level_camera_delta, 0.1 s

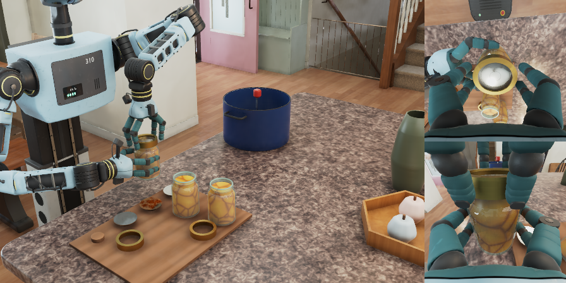R -223 696 1360, 66 16 73, 74 0 -67, 71, tips 18 -44 131, 19 42 132, -19 43 132, -19 -44 131. L -220 627 1366, 0 100 0, 70 0 71, 76, tips 19 46 131, 19 -46 131, -19 -46 131, -19 46 131. Base. Camera 808, -1 42 91, 100 2 0

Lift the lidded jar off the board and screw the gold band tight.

R500499500500500500485t500524497i500462491m500462491r500539492 L500500500500500500491t500496500i500505500m500504500r500495500 B500500500
